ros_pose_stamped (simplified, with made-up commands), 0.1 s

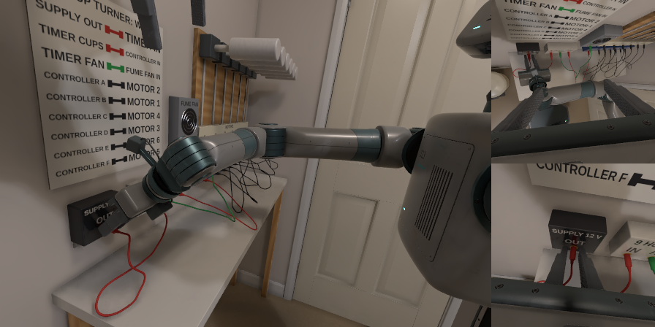R 729 192 121, 72 0 -69, 0 -100 0, 23. L 593 164 514, 18 -49 -85, 0 -87 50, 128. Base. Camera 336 510 403, 31 -92 -25, -93 -34 10
right_pose: {position: {x: 0.7286, y: 0.1919, z: 0.1212}, orientation: {x: 0.920, y: -0.002, z: 0.392, w: 0.001}}
right_gripper: {position: 0.0235}
left_pose: {position: {x: 0.5931, y: 0.1642, z: 0.5141}, orientation: {x: 0.962, y: 0.024, z: 0.085, w: 0.258}}
left_gripper: {position: 0.1280}
base: {forward: 0.0000, left: 0.0000, turn_left: 0.000}

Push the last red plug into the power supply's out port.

right_pose: {position: {x: 0.7147, y: 0.1922, z: 0.1319}, orientation: {x: 0.920, y: -0.003, z: 0.392, w: 0.001}}
left_pose: {position: {x: 0.5933, y: 0.1643, z: 0.5139}, orientation: {x: 0.962, y: 0.024, z: 0.085, w: 0.258}}
